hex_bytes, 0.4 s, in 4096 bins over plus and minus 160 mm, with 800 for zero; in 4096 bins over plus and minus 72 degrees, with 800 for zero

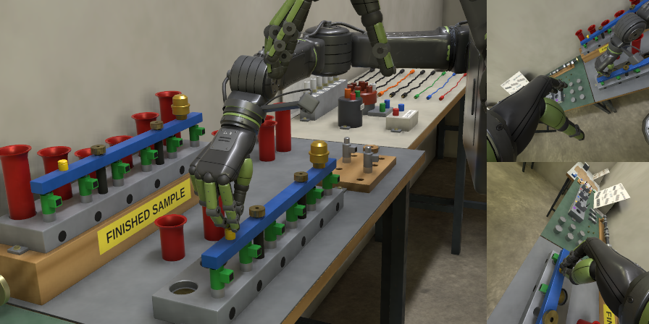R -34 380 898, 0 100 -1, -54 -1 -84, 0, tips 15 41 124, 23 48 125, 6 47 122, -10 42 58, -22 41 53. L 92 123 716, 0 100 0, 97 0 -24, 96, tips 15 12 123, 21 -106 124, 4 -106 125, -13 -107 122, -28 -104 102. Base. Camera 519, -1 30 95, 100 4 0

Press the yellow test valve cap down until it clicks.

7ED8166E7803803800FE980980E7F48057F17F38007F07F98018077F37FC80D7EA7F37D880E800800800000800800800800800800800800800800800800800800800800801801
